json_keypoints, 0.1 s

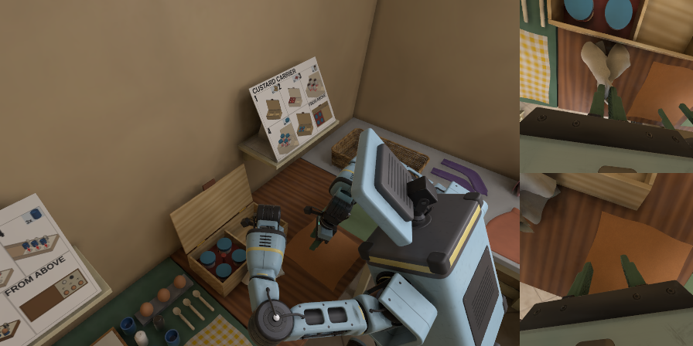R 414 78 111, 27 16 -95, 53 -85 0, 51. L 469 291 185, 1 0 -100, 1 -100 0, 9. Base. Camera 38 812 1141, 51 -57 -65, -74 -67 0
{"right": {"points": [382.2, 58.3, 225.5, 395.4, 107.7, 111.4, 432.9, 48.1, 111.6]}, "left": {"points": [468.4, 291.1, 304.8, 469.5, 276.6, 184.9, 469.3, 305.2, 184.8]}, "base": [0.0, 0.0, 0.000]}

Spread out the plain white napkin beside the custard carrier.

{"left": {"points": [452.9, 291.1, 292.3, 452.4, 281.0, 172.3, 452.3, 301.0, 172.3]}, "base": [0.0, 0.1, 0.000]}
